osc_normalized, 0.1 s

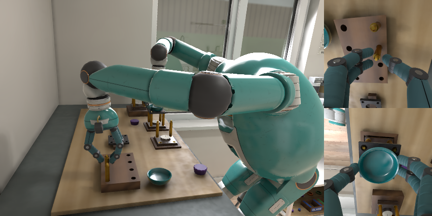R 392 -184 121, 0 0 -100, 97 22 0, 64, tips 0 -41 145, 12 40 147, -12 40 147. L 584 226 80, -10 0 -99, 99 -3 -10, 15, tips 0 16 146, 12 -16 147, -12 -16 146. Base. Camera 527 839 407, -15 -95 -28, -99 14 5

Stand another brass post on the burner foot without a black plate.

[0.000, 0.000, 0.000, 0.000, 0.000, 0.000, 0.22, 0.000, 0.000, 0.000, 0.000, 0.000, 0.000, 0.000, 0.000, 0.000, 0.000, 0.000, 0.000, 0.000, 0.000, 0.000, 0.91, 0.000, -0.009, 0.000, 0.000, 0.011, 0.000, 0.000, 0.009, 0.000, 0.000, 0.000, 0.000]
